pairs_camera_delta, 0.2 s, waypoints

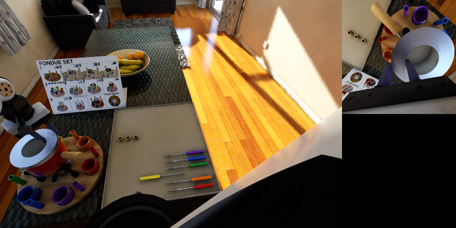R -447 78 570, 4 62 79, -61 64 -47, 35. Base. Camera 1432, 0 -65 -76

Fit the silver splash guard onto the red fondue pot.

position x=+2 y=-2 z=+1 rotation rx=+2.7 ry=+1.8 rz=-1.5 grip=-13 | base forward=+0 left=+0 turn_left=+0.0
